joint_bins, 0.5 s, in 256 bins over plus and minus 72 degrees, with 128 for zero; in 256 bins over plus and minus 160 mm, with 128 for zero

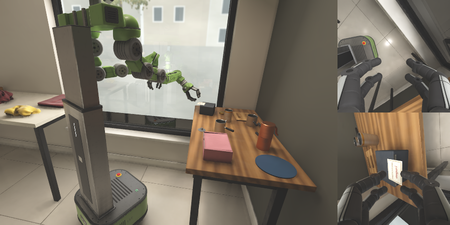R joints -13 44 18 28 101 102 54, 717 -243 919, 25 -69 -68, -22 64 -73, 28, tips 19 -22 146, 18 22 147, -18 22 147, -18 -22 147. L joints -14 2 80 32 118 150 -59, 541 81 979, 0 0 -100, 98 -20 0, 50, tips 18 33 147, 18 -34 147, -18 -33 147, -18 33 147. Torso joints 710. Base. Camera -486 -991 1308, 70 62 -35, 67 -75 3

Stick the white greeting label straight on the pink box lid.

132 139 112 121 133 113 140 57 128 128 128 128 128 128 128 128 128 128 128 128 128 128 128 128 128 128 128 102 128 128 128 128 128 128 128 128 128 128 128 128 128 128 128 128
